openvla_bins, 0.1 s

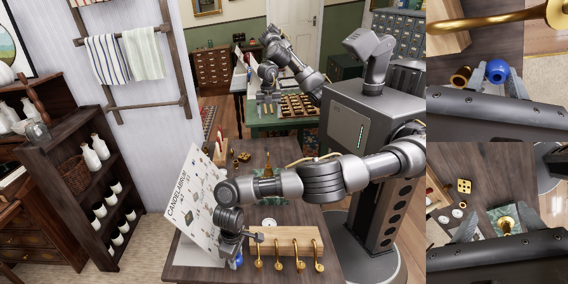R 270 -128 1103, 16 85 51, 96 -1 -28, 76. L 77 394 771, 15 85 51, -47 52 -72, 40. Base. Camera 780, -15 -85 -51

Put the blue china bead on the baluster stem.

128 128 128 128 128 128 176 131 108 128 130 138 133 73 128 128 128
